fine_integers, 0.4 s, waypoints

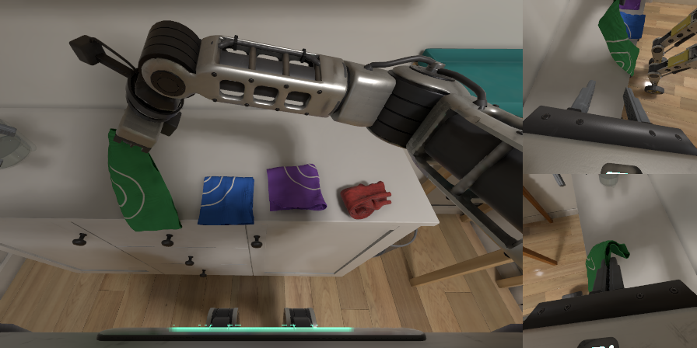R 395 234 1009, 19 65 -74, 98 -8 18, 3. L 367 450 1014, 21 -62 -75, -97 -5 -23, 51. Base. Head 0 54. Camera 113 0 1285, 58 0 -81, 0 -100 0
39492,23351,100862,-18790,-18479,-8959,262,36716,44971,101437,18751,-19289,9145,5094,0,0,0,2,9484

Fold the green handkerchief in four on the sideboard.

40114,22519,103352,-16637,-21522,-8298,300,37966,43712,103538,18591,-18695,8917,5094,-2,0,0,8,9478
